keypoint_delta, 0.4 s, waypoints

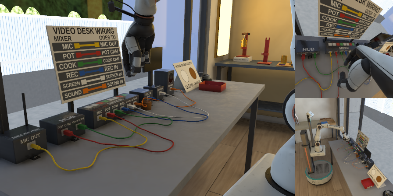R -54 155 899, 1 97 -22, -30 22 93, 15, tips 24 41 155, 24 93 157, 9 62 105, -14 57 94, -30 55 85. Base. Camera 372, 0 25 97, 100 0 0

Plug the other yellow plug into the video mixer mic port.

R500500500502499496499501504t500500500i500500500m500501500l499500500 B513453500
